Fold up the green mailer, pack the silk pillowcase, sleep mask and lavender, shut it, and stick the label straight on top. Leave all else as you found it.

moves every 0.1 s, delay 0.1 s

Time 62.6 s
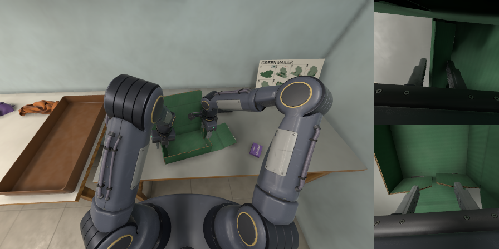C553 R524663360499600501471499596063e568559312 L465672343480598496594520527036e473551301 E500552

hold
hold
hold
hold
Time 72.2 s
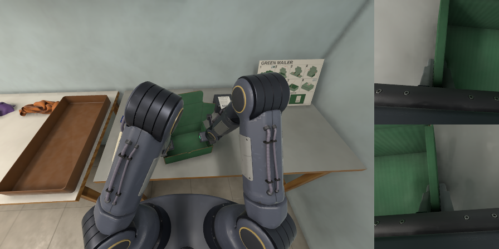C553 R526679361490591540597499526010e538553309 L466679344489592539596500527009e484552297 E500552

R499498499 L499496501
R498494500 L499493501
R499491500 L499490500
R500480499 L500480498
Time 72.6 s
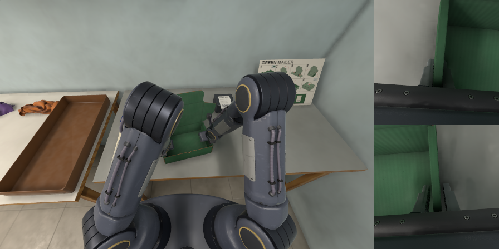C553 R526677360489591539596500527029e539552307 L466677343489591540596500527012e484551294 E500552

R500467499501500500500 L500470498
R501453499 L500465498
R506447498500501500500 L499464499
R526459494497506501500 L500457500
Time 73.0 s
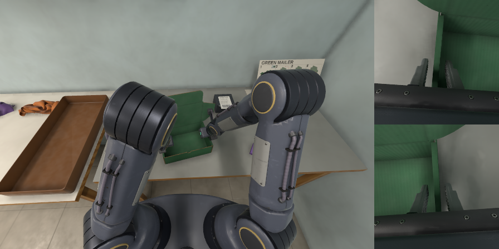C553 R526665360489591540596500527030e547545298 L466666343488590541596500527030e481544284 E500552

R546477488493512501510 L500449500
R557495485490517501500 L500446499
R558504484489520501524 L500445500
R559509484488521501500 L500445500
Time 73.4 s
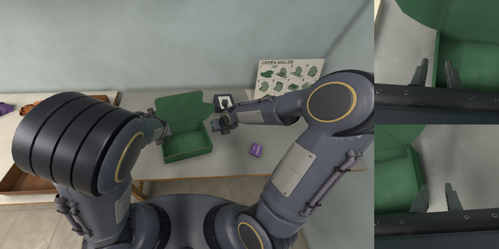C553 R542653356493594534599503512030e563540287 L465646343488590541596500527030e471535267 E500552

R560511483487522501528 L498447500
R559513483488522501500 L491464501501501499500
R558513484488522501505 L482481504502502499500
R558513484488521501500 L471491506503503498500
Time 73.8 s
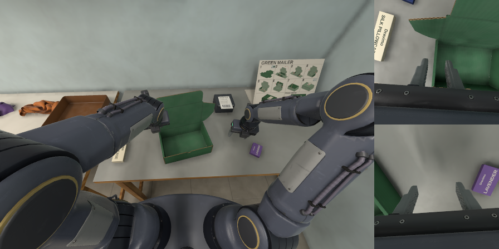C553 R567658349499598518598504480068e571542287 L464626344489590541596499527030e459531254 E500552

R555512484489520501500 L465493506502503497505
R546510485492515501500 L461495505501503497500
R536507489495509500500 L460498505499503498516
R521504494 L458503504497503498500
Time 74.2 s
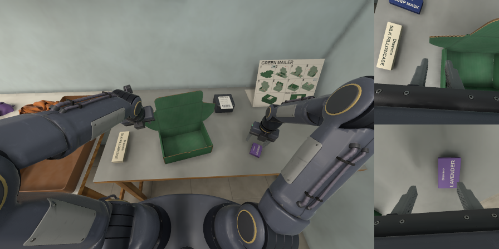C553 R590663343500600502588501453072e578546291 L451623346495590544597495522031e443531253 E500552

L457508503495502498512
L457512502492502498500
L459516502490503499511
R500500499500500500500 L461521501489504500500
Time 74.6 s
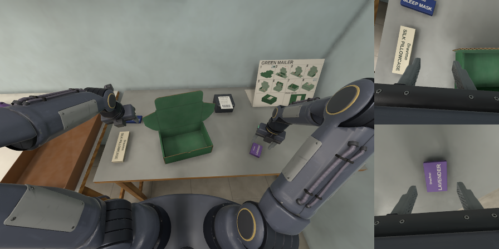C553 R596664342500600500587500450072e580547292 L433626348499593537598493519057e433532258 E500552

L460525500487504500509
L462527499485505500500
R499499500 L464528498483506501500
L470526498484506502500
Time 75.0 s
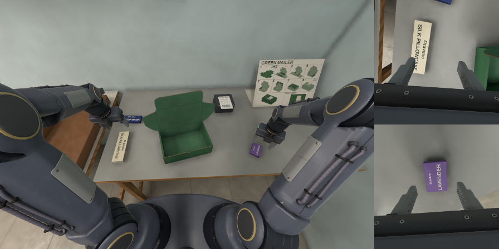C553 R596664341500600500587500450072e580547292 L417635349502598519599496514077e437535276 E500552

L478524497488505502500
L488530497493503502500e504516532
R500499498 L495540498e503517530
L499547499e500519529
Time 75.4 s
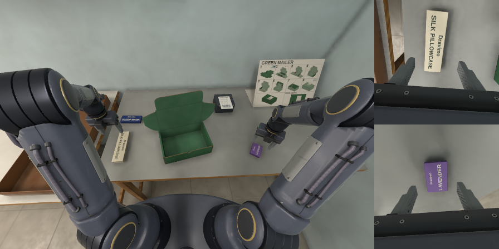C553 R595664342500600500587500450072e580547292 L408647348500600501600500507077e439542293 E500552

L500543499e497518525
L500527499e497512516
Le499504506
hold
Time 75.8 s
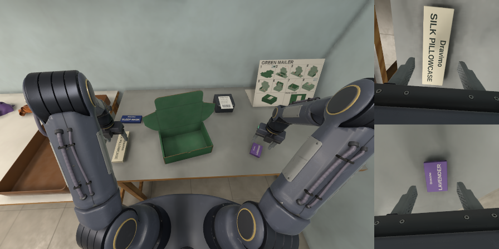C553 R595664341500600500587500450072e580547291 L407664348499600500600501507077e438549303 E500552

hold
L500510503
L499522507500501499500
L499531506
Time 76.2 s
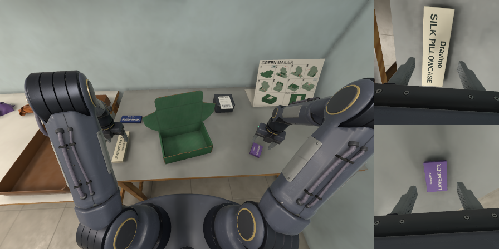C553 R595664341500600500587500450072e580547292 L407665349499600500600501507077e438549304 E500552

L499531503
L500525500501500500500
L500517499501500500477
L500508499
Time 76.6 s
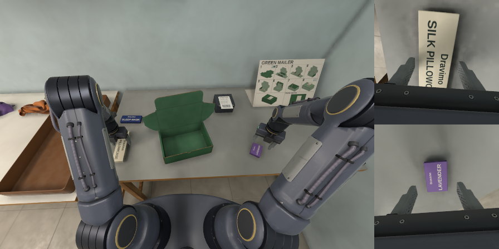C553 R595664341500600500587500450072e580547291 L407678351500600500600500506077e435557312 E500552

L500503499
hold
hold
hold
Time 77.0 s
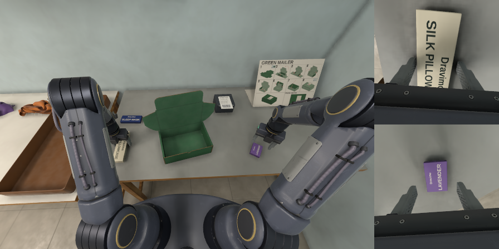C553 R595664341500600500587500450072e580547291 L407681351500600500600500506067e434558313 E500552

hold
hold
L500498499500500500496
L500491499
L501480498
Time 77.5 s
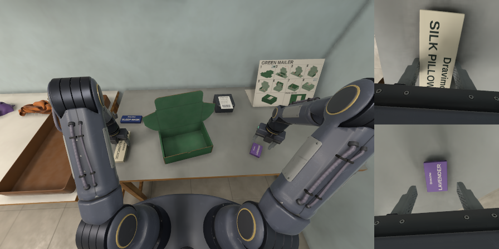C553 R595664341500600500587500450072e580547291 L407680350500600500600500506057e434558313 E500552

L506465495
L513456490500502500500e515473473
L522462484500512500500
L528476479500522500500
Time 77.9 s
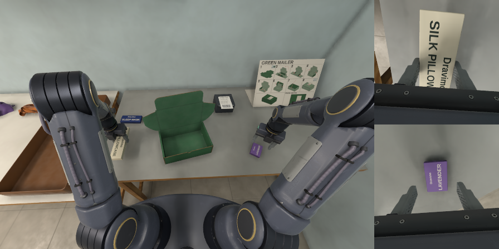C553 R595664341500600500587500450072e580547291 L411666348500600501600500503057e438550305 E500552

L531484476500528500500
L533488476500529500500
L533491477499529500500
L535492477499529500500
